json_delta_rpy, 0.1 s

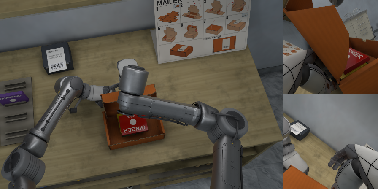R 678 -113 255, -5 0 -100, 100 -1 -5, 59, tips 12 13 134, 25 89 135, 7 89 135, -12 89 131. L 674 -52 43, -19 -29 -94, 4 95 -30, 0, tips 18 -44 133, 25 -55 135, 6 -53 134, -12 -55 132. Base. Camera 162 -68 1298, 40 -8 -91, -20 -98 0

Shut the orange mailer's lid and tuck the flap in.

{"right": {"position": {"x": -12.5, "y": 0.3, "z": -5.3}, "rotation": {"roll": 0.0, "pitch": 0.0, "yaw": 0.2}}, "left": {"grip": 0.01}}
